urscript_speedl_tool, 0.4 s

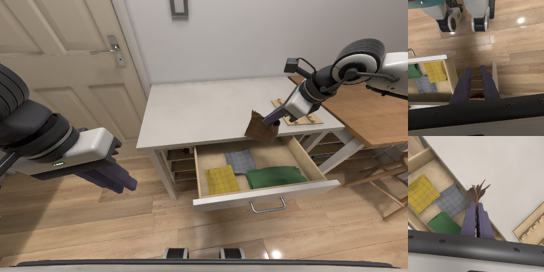R 230 329 372, -20 90 39, 64 -18 75, 4. L -191 326 131, 18 98 2, -97 18 -13, 22. Base. Head 0 48. Camera 1258, 0 74 67, 100 0 0

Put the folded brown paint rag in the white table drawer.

speedl(in_tool([-0.116, 0.062, -0.010, -0.25, -0.12, 0.59]), a=5) # right
rq_move(251) # right
speedl(in_tool([0.000, 0.000, 0.000, 0.00, 0.00, 0.00]), a=5) # left
rq_move(210) # left
set_base([0.000, 0.000, 0.000])
set_head([0.00, 0.00])
